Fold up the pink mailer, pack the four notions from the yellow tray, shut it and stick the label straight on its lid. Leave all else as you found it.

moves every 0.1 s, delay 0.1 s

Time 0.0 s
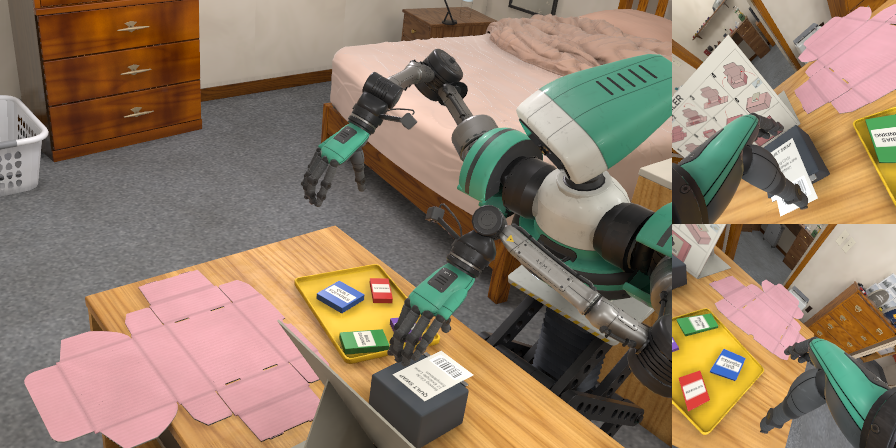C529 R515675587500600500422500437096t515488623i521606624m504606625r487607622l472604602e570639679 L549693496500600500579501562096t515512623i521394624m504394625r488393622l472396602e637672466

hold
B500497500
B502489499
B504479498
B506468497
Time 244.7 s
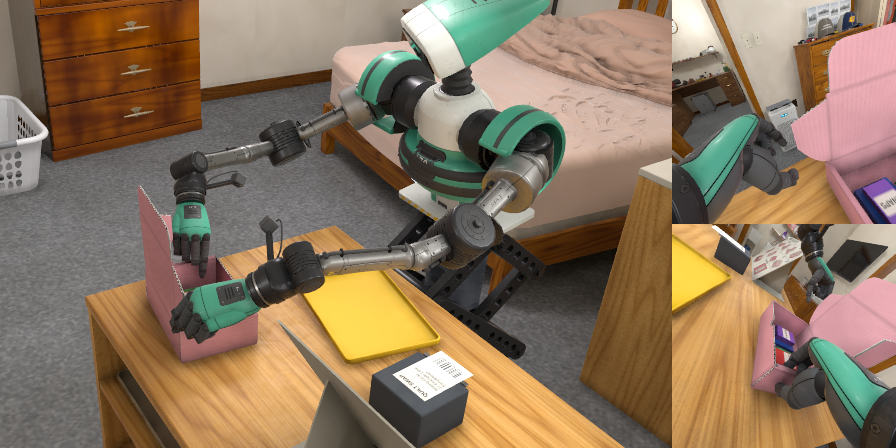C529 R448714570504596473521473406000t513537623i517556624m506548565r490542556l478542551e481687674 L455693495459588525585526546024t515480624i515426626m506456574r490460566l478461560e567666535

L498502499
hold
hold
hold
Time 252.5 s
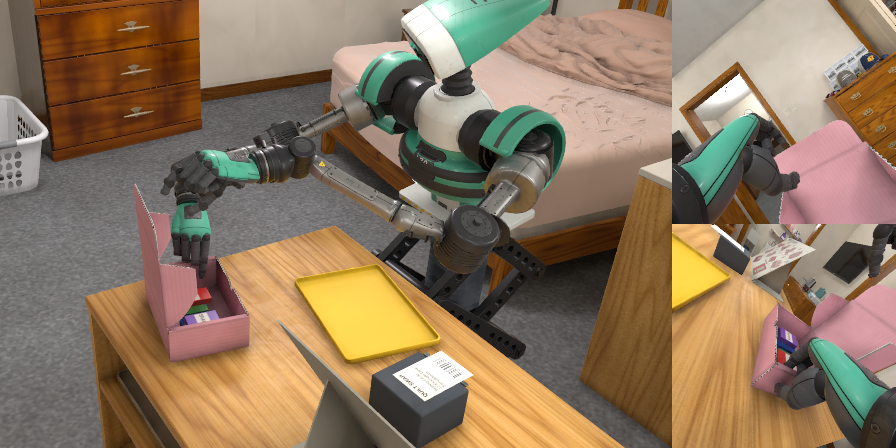C529 R447714569504596472521472406000t514536624i517555624m506548563r490543556l478542551e481688674 L444656536433567467560574529031t515485624i515421626m506457574r490460566l478461560e569667534

hold
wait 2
L496504497
hold
hold
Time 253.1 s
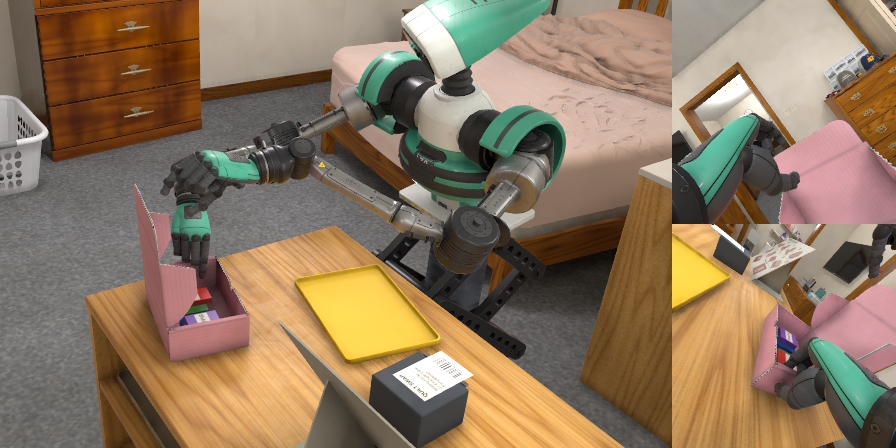C529 R447714569504596472521472406000t514536624i517555624m506548563r490543556l478542551e481688674 L444656536433567467560574529031t515485624i515421626m506457574r490460566l478461560e569667534

L496503498
hold
L494503497t500499500i500502500
L485503493502501496500
L474504488503502493500
L468504485504503491500
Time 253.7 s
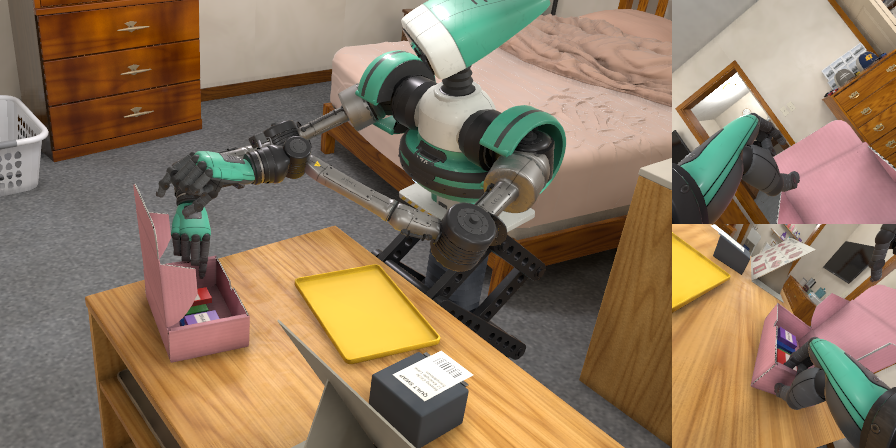C529 R447714569504596472521472406000t514536624i517555624m506548563r490543556l478542551e481688674 L441656535435569469563572530030t515484624i515422626m506457574r490460566l478461560e567667535

L469506486505502491500t500498500i500504500
L478506490506501490500t500495500i500505500
L487508494506501489500
L493509496505500489500i500504499
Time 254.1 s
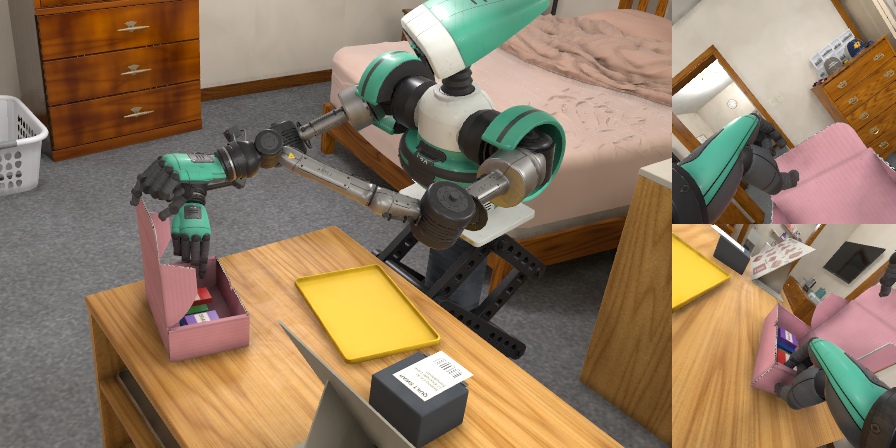C529 R447714569504596472521472406000t514536624i517555624m506548563r490543556l478542551e481688674 L432658532444579475572561532025t515481624i515426626m506457574r490460566l478461560e558659541

L495510496505500490500t501493499i501509498m500500498r500500498l501499498
L495507497503500493500t500497500i500506500m501500500r499500500l501500500e495490505
L496504498t500497500m500500501r500500501
L497503498500500500500t499498501i499502501r500500501l500500501
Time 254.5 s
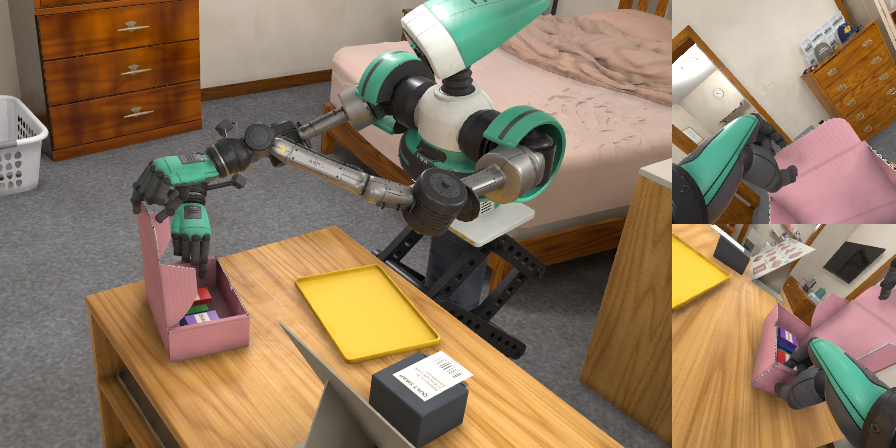C529 R447714569504596472521472406000t514536624i517555624m506548563r490543556l478542551e481688674 L431660532454586479579551535016t515476624i515433625m507457573r490460565l479461559e554655545

Lt500496500i500505500
L497504497500500501500t500495500i500506500
L497504498t500495500i501506500
Lt500495500i501506500
